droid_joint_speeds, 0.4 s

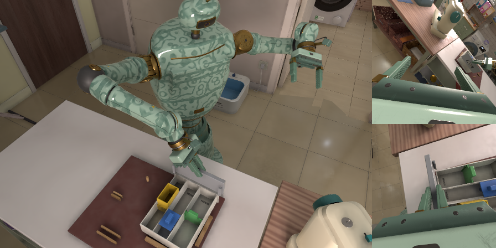R joints -35 133 44 105 -84 45 0, 596 -221 137, 47 33 -82, 57 -82 0, 14. L joints 51 72 0 131 113 -87 -113, 483 290 263, 73 -44 -53, -29 -89 35, 110. Torso joints 245. Base. Camera 1062 -475 921, -63 28 -72, 42 91 -2

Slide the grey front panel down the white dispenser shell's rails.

[-0.04, 0.00, -0.02, 0.00, -0.03, -0.06, 0.04, 1.00, 0.00, 0.00, 0.00, 0.00, 0.00, 0.00, 0.00, 0.00, 0.000, 0.000, 0.000, 0.000]
